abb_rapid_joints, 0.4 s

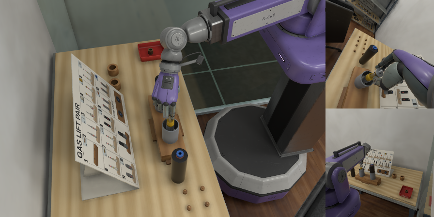R joints -12 86 20 34 -66 -64, 568 220 949, 1 3 -100, 38 93 3, 22, tips 15 29 122, 23 65 123, 6 66 123, -8 29 71, -17 31 63. Torso joints 680. Base. Camera 705 777 1709, -12 -60 -79, -98 20 -1
MoveAbsJ [-12.2,86.2,19.7,34.2,-66.3,-64.0], vmax, fine, tool0;
g_MoveTo 21.8;
Set_thumb [14.9,28.7,122.1];
Set_index [23.5,65.3,123.1];
Set_middle [6.0,65.7,122.7];
Set_ring [-8.1,29.3,70.6];
Set_little [-17.4,30.9,63.1];
Set_torso [680.0];
Set_base [0.0,0.0,0.0];

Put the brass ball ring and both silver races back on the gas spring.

MoveAbsJ [-12.2,86.1,19.2,34.2,-66.2,-64.1], vmax, fine, tool0;
g_MoveTo 18.9;
Set_thumb [14.9,29.2,122.1];
Set_index [23.6,63.6,122.8];
Set_middle [6.0,64.7,122.7];
Set_little [-16.7,31.2,63.8];
Set_base [-0.1,0.0,0.0];
